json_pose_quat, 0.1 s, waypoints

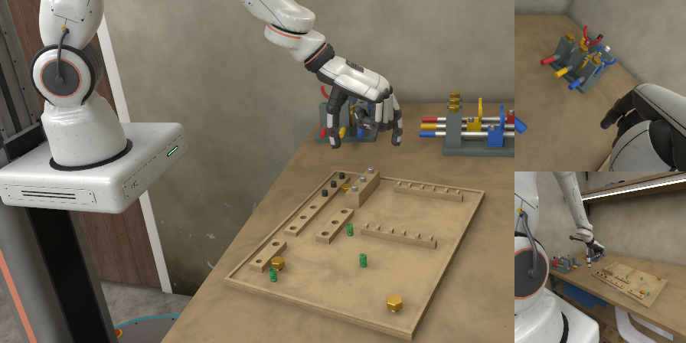R 586 228 78, 0 1 -100, 99 17 0, 70, tips 22 4 177, 21 129 178, 9 62 106, -14 57 94, -30 56 84. Base. Camera 798 -847 541, -36 83 -42, 93 34 -13
{"arm": {"position": [0.586, 0.228, 0.078], "rotation": [0.003, -0.644, -0.765, -0.002], "gripper": 0.070, "thumb": [0.022, 0.004, 0.177], "index": [0.021, 0.129, 0.178], "middle": [0.009, 0.062, 0.106], "ring": [-0.014, 0.057, 0.094], "little": [-0.030, 0.056, 0.084]}, "base": [0.000, 0.000, 0.000]}

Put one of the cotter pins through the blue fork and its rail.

{"arm": {"position": [0.588, 0.218, 0.077], "rotation": [0.002, -0.649, -0.761, -0.001], "gripper": 0.049, "thumb": [0.021, 0.019, 0.177], "index": [0.021, 0.114, 0.177], "middle": [0.009, 0.062, 0.105], "little": [-0.030, 0.055, 0.084]}}
